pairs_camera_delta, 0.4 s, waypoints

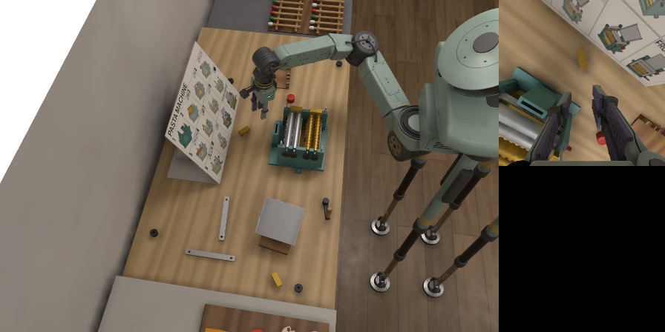R 40 -201 1634, -5 52 85, -45 -77 45, 36. Base. Camera 1387, -2 -53 -85

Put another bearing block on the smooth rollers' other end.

position x=-52 y=+29 z=+3 rotation rx=-0.3 ry=-1.2 rz=-8.6 | base forward=+0 left=+0 turn_left=+0.0
